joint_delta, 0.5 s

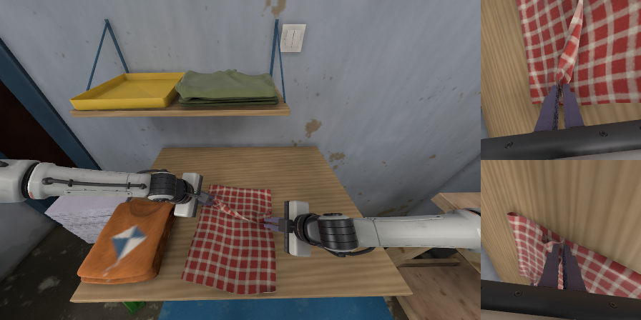R joints 74 51 -109 127 -153 50 10, 436 -98 865, 50 36 -79, -86 10 -50, 7. L joints 91 40 -119 107 52 -40 -12, 528 117 864, 45 -28 -85, -86 10 -49, 10. Torso joints 404. Base. Head 0 40. Camera 155 0 1383, 77 0 -64, 0 -100 0

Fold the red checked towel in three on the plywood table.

R501501500499503499498513 L501499500500501498501512
